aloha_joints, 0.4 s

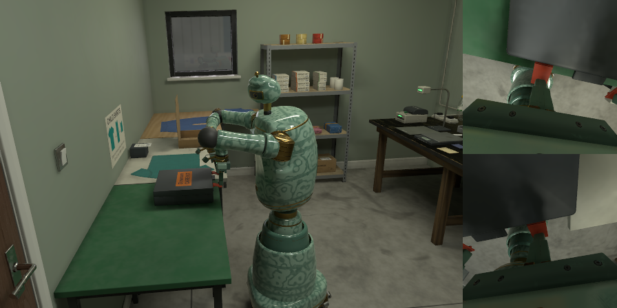R joints 102 50 -102 132 -117 100 -131, 342 -185 82, -18 0 -98, 0 -100 0, 0. L joints 114 5 -110 119 113 -81 135, 339 -18 81, 6 0 -100, -1 -100 0, 0. Torso joints 258. Base. Camera 436 1666 803, -9 -94 -32, -99 10 -3
[1.997, 0.082, -1.917, 2.077, 1.974, -1.420, 2.357, 0.00, 1.784, 0.877, -1.777, 2.296, -2.039, 1.737, -2.278, 0.00, 0.258, 0.000, 0.000, 0.000]

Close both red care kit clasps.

[1.919, 0.087, -1.964, 1.994, 1.899, -1.399, 2.285, 0.00, 1.729, 0.882, -1.842, 2.351, -2.307, 1.633, -2.145, 0.00, 0.258, 0.000, 0.000, 0.000]
